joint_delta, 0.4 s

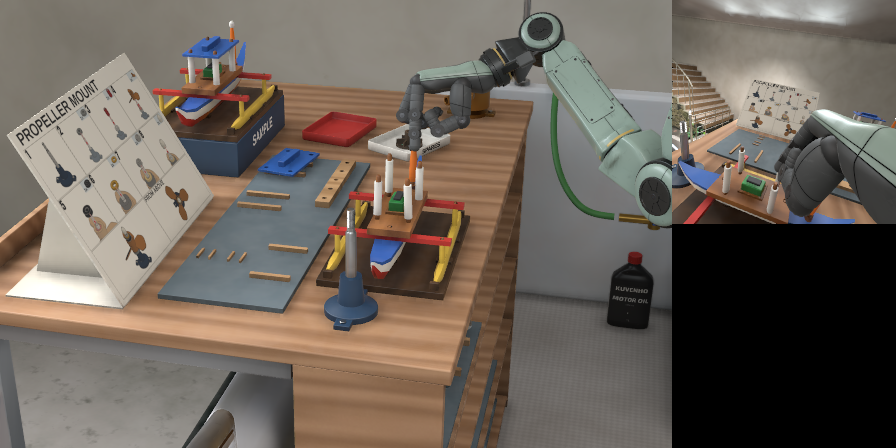R joints 32 6 117 53 -89 -20, 558 -55 174, 19 51 -84, 94 15 30, 0, tips 27 53 96, 23 57 149, 8 52 90, -14 48 80. Torso joints 676. Base. Camera -32 1499 804, 39 -82 -42, -91 -42 -1

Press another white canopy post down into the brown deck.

R488598350581449475500t501500500i500500500m500500500r500500500 B500500500
